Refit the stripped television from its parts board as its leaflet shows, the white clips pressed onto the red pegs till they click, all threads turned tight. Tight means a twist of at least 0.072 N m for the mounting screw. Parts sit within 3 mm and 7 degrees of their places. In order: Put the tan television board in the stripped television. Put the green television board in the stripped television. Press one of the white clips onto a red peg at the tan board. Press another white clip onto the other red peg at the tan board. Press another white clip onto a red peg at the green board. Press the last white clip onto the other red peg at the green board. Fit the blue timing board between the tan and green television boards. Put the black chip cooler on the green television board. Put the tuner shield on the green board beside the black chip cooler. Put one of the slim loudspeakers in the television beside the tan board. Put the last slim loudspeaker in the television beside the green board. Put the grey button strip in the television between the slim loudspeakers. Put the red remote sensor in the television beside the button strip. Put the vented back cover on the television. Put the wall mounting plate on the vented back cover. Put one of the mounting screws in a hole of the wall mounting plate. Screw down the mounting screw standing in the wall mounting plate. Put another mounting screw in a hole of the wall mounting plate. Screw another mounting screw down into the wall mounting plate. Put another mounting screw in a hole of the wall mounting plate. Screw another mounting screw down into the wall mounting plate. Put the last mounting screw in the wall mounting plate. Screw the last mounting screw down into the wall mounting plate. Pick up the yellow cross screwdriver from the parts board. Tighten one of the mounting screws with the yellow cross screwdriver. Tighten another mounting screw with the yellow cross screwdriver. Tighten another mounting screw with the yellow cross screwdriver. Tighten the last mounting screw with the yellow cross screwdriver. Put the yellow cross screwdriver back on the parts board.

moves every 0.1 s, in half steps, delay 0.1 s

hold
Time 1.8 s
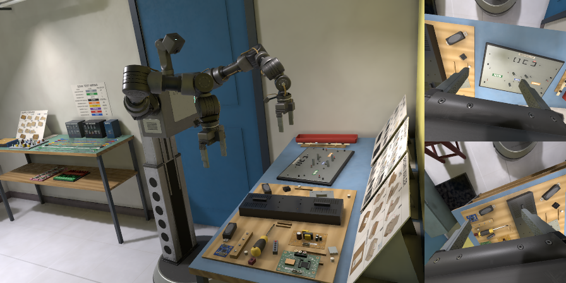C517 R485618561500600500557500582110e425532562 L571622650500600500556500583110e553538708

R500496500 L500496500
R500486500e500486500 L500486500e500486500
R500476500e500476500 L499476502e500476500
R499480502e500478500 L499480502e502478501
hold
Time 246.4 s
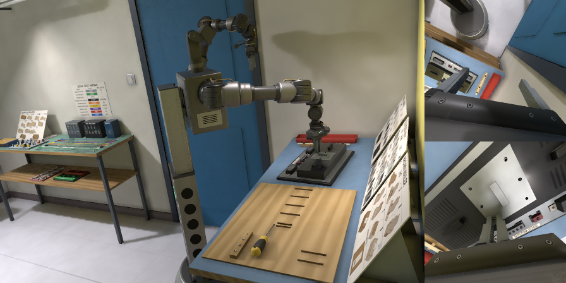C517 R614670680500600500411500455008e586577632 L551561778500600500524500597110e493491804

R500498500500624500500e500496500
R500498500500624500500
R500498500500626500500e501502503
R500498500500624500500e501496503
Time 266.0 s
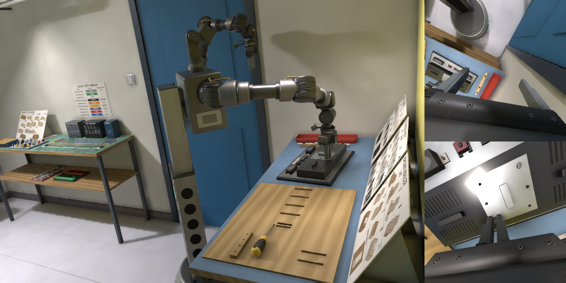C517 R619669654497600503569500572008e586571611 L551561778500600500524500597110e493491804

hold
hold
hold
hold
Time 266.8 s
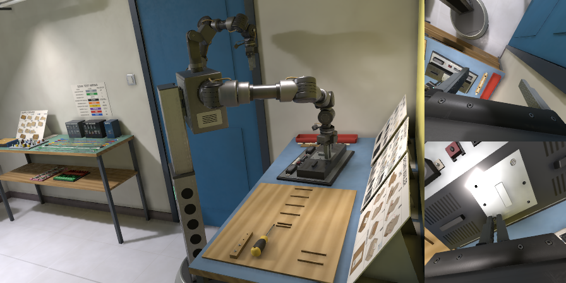C517 R619669654499600501581500559008e586572611 L551561778500600500524500597110e493491804

R503504499500622500500
R503504499500624500500
R503504499500626500500e497512497
R503504499500624500500e500494500
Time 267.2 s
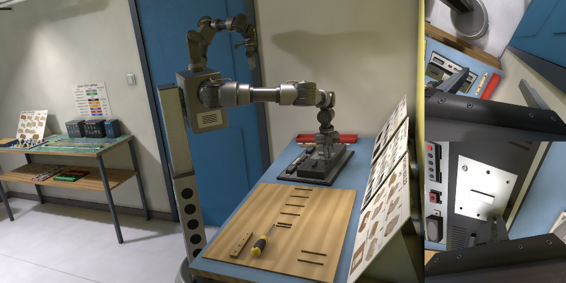C517 R619669654499600500598501481008e585577611 L551561778500600500524500597110e493491804

R503504499498624499500e499492502
R503504499498626499500e501500503
R503504499500624500500e502500501
R503504499500626500500
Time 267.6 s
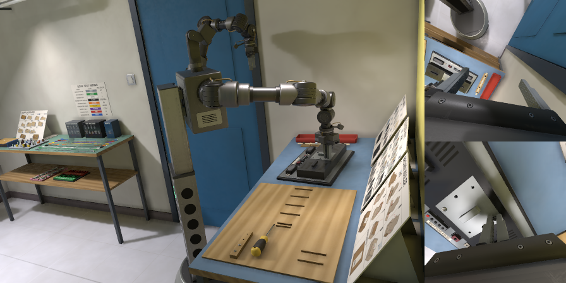C517 R619669654499600500548500412008e585576611 L551561778500600500524500597110e493491804

R503504497498626499500e497500497
R503504497498626499500
R503504497498624499500
R503504497500626500500e498508495
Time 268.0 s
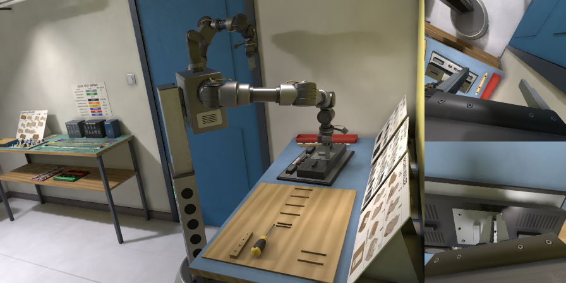C517 R619669654499600500463500407008e585577610 L551561778500600500524500597110e493491804

R503504497500626500500
R503504497500624500500e502500501
R503504497498626499500e501498503
R503504497498626499500e501498503
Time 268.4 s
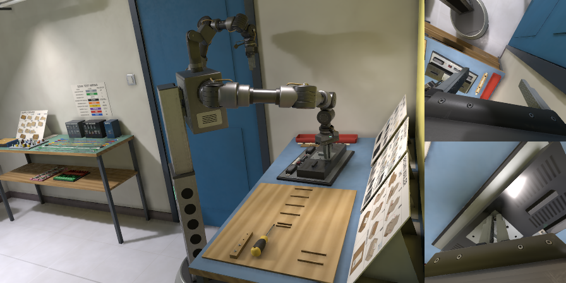C517 R619669654500600501405500470008e585579610 L551561778500600500524500597110e493491804

R503504497500624500500e499500497
R503504497500626500500e500504500
R502504496500626500500e499500497
R502504496500626500500e502500501
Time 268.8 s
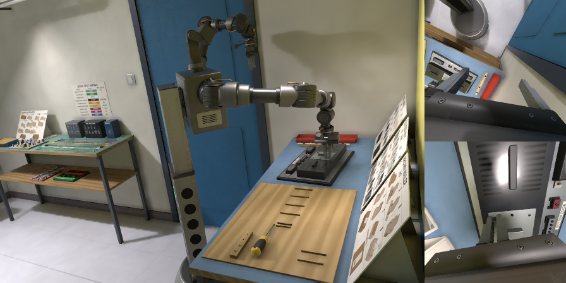C517 R619669654500600501417500555008e585578610 L551561778500600500524500597110e493491804

R502504496500624500500e499500497
R502502496500620500500
R502502496500602500500
R501504498500572500510
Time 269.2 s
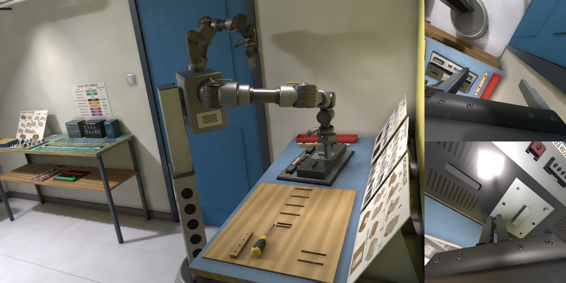C517 R619669654501600500488500599008e585579610 L551561778500600500524500597110e493491804

R501504498500516500507
R501506498500464500500
R503506499500418500500e503480503
R502500501500392500500
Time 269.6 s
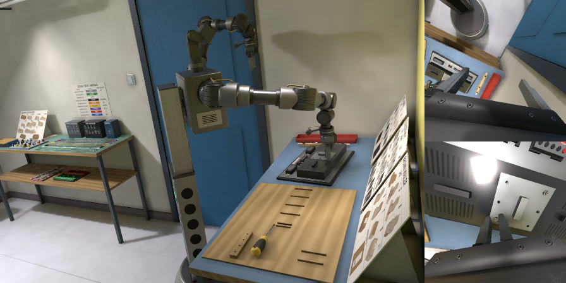C517 R619670654501600500506500600015e584581609 L551561778500600500524500597110e493491804

R500500500500378500500
R499500502500374500500
R500500500500374500500e503474508
R500500500500374500500
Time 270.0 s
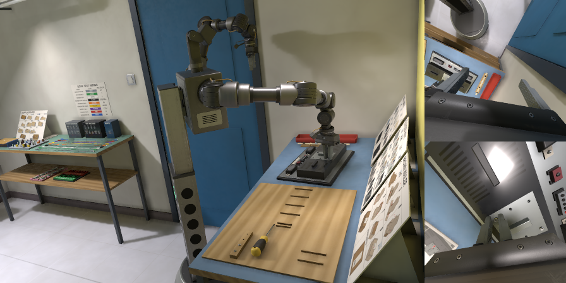C517 R620670654500600500431500573015e585576611 L551561778500600500524500597110e493491804

R500500500500376500500e503472512
R500500500500374500500
R500500500500376500500
R499500502500374500500e503468514
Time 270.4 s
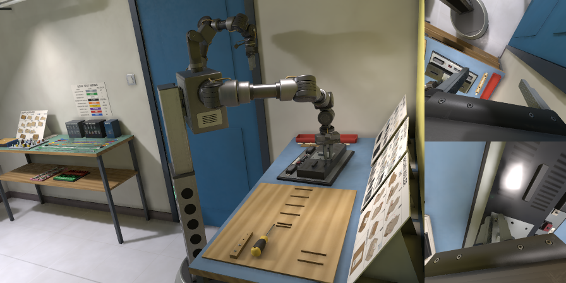C517 R620670654500600500400500492015e586570613 L551561778500600500524500597110e493491804

R499500502500376500500e502478512 Le500502500
R498500499500374500500
R501500498500376500500e499494502 Le503492508
R500502500500376500500e503506499
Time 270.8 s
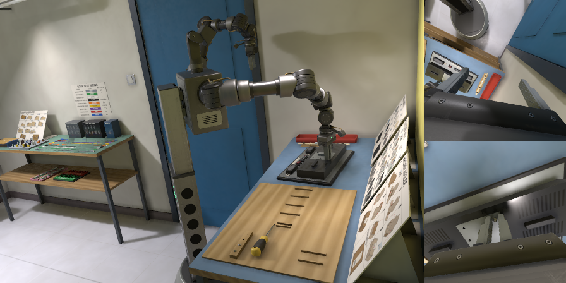C517 R619670654500600500444500417015e586565615 L551561778500600500524500597110e493491804

R500500500500374500500e501504498
R500500500500376500500e499498502 Le499500497
R498500499500374500500e499498502
R500500500502376501500e500500500 Le501498503
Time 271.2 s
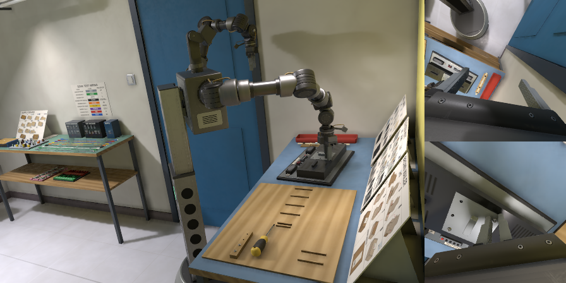C517 R620670654500600499529500404015e586566616 L551561778500600500524500597110e493492804

R500500500502376501500e500498500 Le501502503
R500500500500376500500e502498501
R502500501500374500500e501504498 Le500500500
R500500500500374500500e501504498
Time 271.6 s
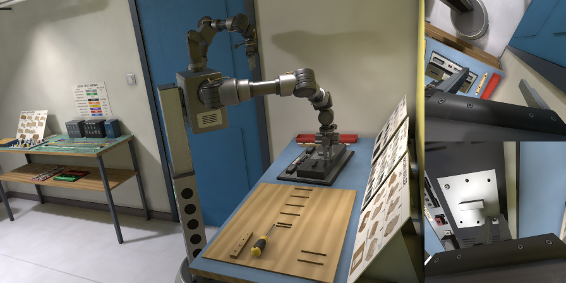C517 R619670654500600500593500462015e586565616 L551561778500600500524500597110e493492804

R500500500500376500500e502498501
R500500500500380500485
R500500500500398500500
R500500500500426500500
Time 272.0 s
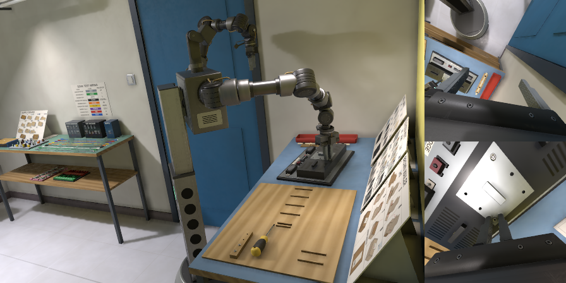C517 R620670654500600500588500548015e586564616 L551561778500600500524500597110e493491804

R500500500500462500500
R500500500500486500500
hold
hold
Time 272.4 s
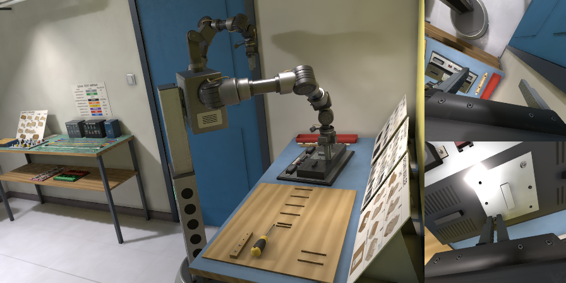C517 R620670654500600499566500575008e587562618 L551561778500600500524500597110e493491804

hold
hold
R500500500500524500500
R500500500500552500500
R500500500500584500500
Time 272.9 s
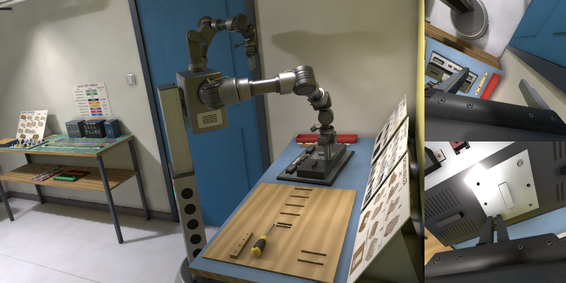C517 R620670654500600499574500567008e587563617 L551561778500600500524500597110e493491804

R500500500500608500500
R500500500500620500500
R502500501500622500500
R502500501500622500500
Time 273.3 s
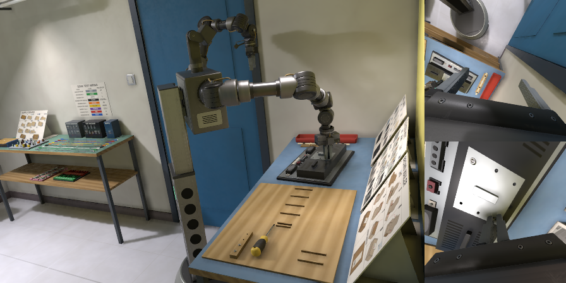C517 R619670654500600499600500498008e586567614 L551561778500600500524500597110e493492804

R502500501500620500500
R504500502500622500500
R504500500500622500500
R504500500498622499500
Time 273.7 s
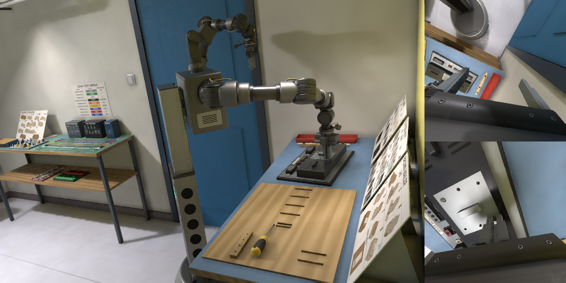C517 R619670654499600500563501423008e586573612 L551561778500600500524500597110e493491804

R504500500498620499500e497520497
R504500500499622497500
R505500498501622498500e499510493
R505500498501622498500
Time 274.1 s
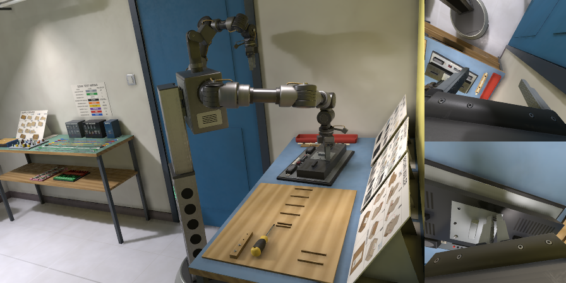C517 R619670654499600500482500402008e585578611 L551561778500600500524500597110e493491804

R505500498498620499500e498498499
R505500498498622499500e501496503
R504500495500620500500e504492502
R504500495500622500500
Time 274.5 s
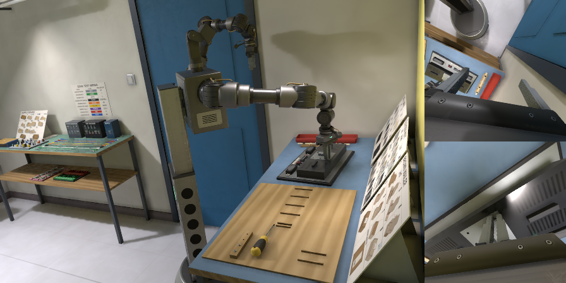C517 R619670654500600501414500449008e585579610 L551561778500600500524500597110e493491804

R504500495498622499500e500500500
R504500495498622499500e500498500
R502500494500622500500e501498498
R502500494500622500500e501496498
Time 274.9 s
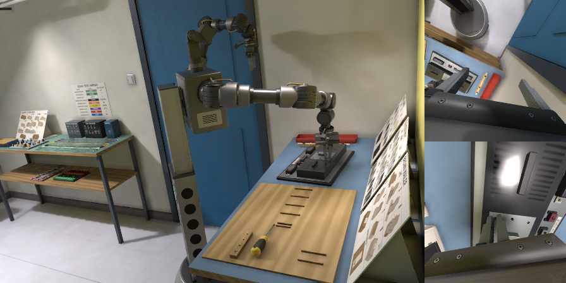C517 R619670655500600501403500522008e585579610 L551561778500600500524500597110e493491804

R502500496500622500500
R502500496499620502500e501500503
R502500496499616502500
R500500496500596500500e502502501
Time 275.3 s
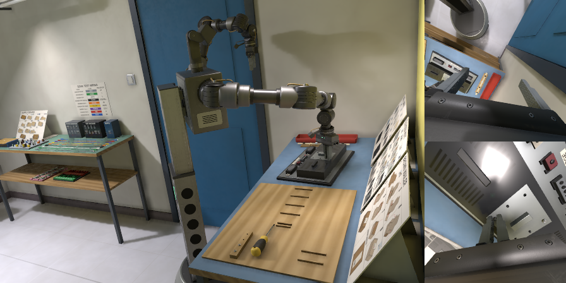C517 R620670654500600501464499593008e585579610 L551561778500600500524500597110e493492804

R499500497498568499510
R499500497500514500507
R499500497500462500500
R500500500500418500500
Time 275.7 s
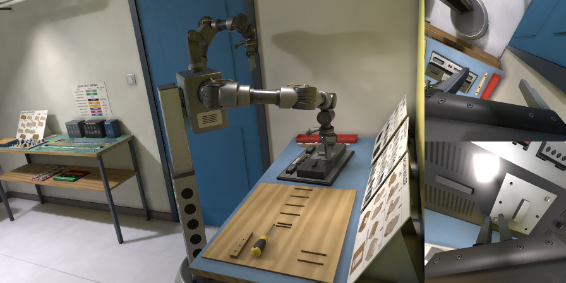C517 R620670654500600500495500600015e585580610 L551561778500600500524500597110e493491804

R502500501500390500500
R500500500500376500500
R499500502500376500500e502474505
R499500502500376500500
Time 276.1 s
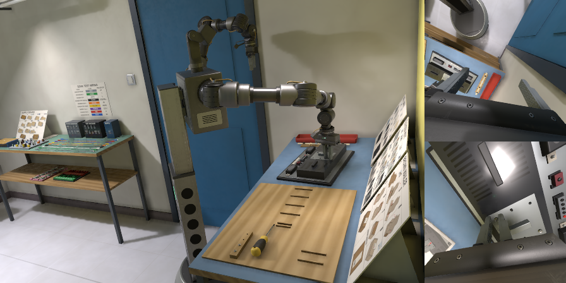C517 R620670654500600500427500568015e585577610 L551561778500600500524500597110e493491804

R500500500500376500500e502472510
R500500500500376500500
R500500500500376500500e503468514
R500500500500376500500
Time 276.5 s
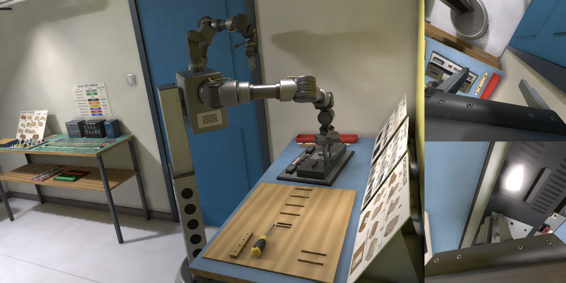C517 R620670654500600500401500486015e586571612 L551561778500600500524500597110e493491804

R498500499500374500500
R500500500502376501500
R500500500500376500500e500496504
R500500500500374500500
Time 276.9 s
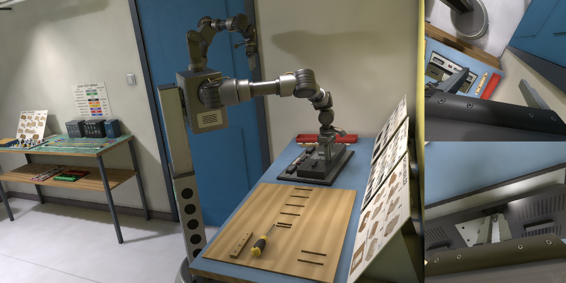C517 R620670654499600500449500414015e586566615 L551561778500600500524500597110e493491804

R500500500500376500500e501500498 Le500500500
R500500500500376500500e501504498
R500500500500376500500 Le498498499
R498500499500374500500e501494503
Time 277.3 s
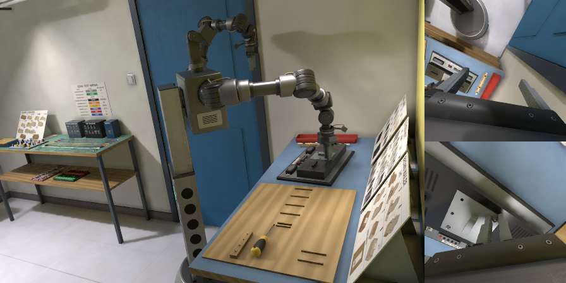C517 R620670654500600499534500406015e586566616 L551561778500600500524500597110e493492804

R500500500502374501500e502504496
R499502497502374501500e499508491
R501500498500376500500e500500500
R500500500500374500500e501498503
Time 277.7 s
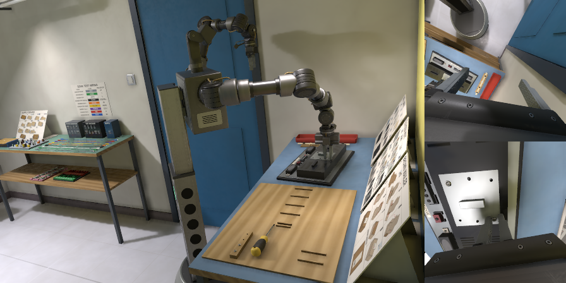C517 R620670654500600500595500469015e586565616 L551561778500600500524500597110e493491804

R501500503500376500500e500502500 Le500498500
R499500502500376500500
R500500500500380500485
R500500500500400500500
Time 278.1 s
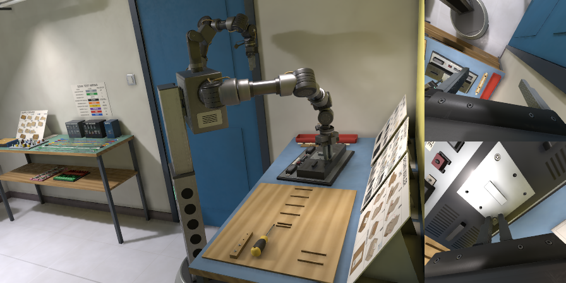C517 R620670654500600499584500554015e586565616 L551561778500600500524500597110e493491804

R501500498500428500500
R500500500500460500500
hold
R501500498500498500500
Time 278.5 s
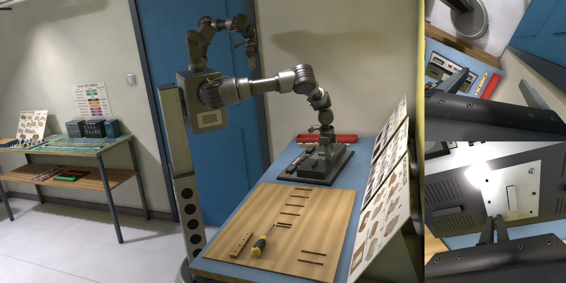C517 R620670654500600500553500585008e587561618 L551561778500600500524500597110e493491804

hold
hold
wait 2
R500500500500526500500
R500500500500554500500
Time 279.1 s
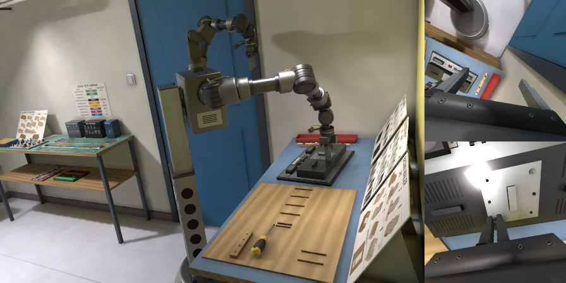C517 R620670654500600500553500585008e587561618 L551561778500600500524500597110e493491804

R500500500500586500500
R500500500500608500500
R500500500500622500500
R500500500500622500500
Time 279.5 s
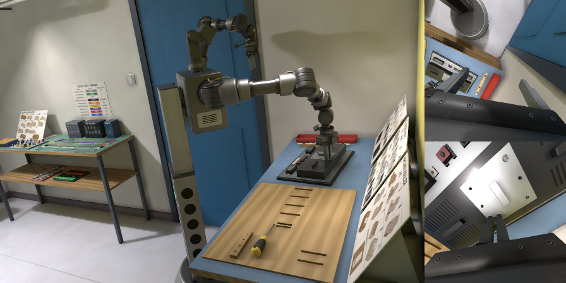C517 R619670654500600499590500544008e586565616 L551561778500600500524500597110e493491804

R502500501500624500500
R502500501500626500500
R502500501501624498500
R503500499501622498500
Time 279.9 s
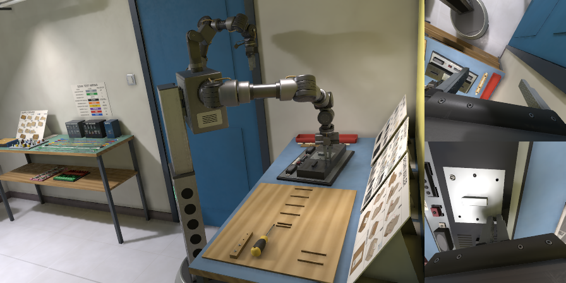C517 R619670654499600500591501458008e586571613 L551561778500600500524500597110e493491804

R504500500500624500500
R504500500500624500500
R504500500498624499500
R505500498498626499500e497510497
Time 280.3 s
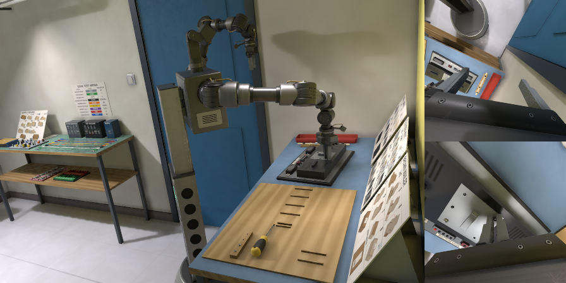C517 R619670654499600500526501403008e585577611 L551561778500600500524500597110e493491804

R505500498498626499500e497502497
R505500498499624497500e501496498
R505500498499626497500
R503500497498622499500e497500497
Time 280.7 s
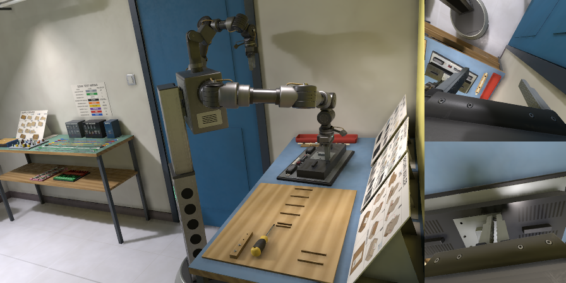C517 R619670654499600501440500420008e585579610 L551561778500600500524500597110e493491804

R503500497500624500500e502496501
R503500497500624500500e502496501
R503500497500624500500e502500501
R502500496500624500500e501500498
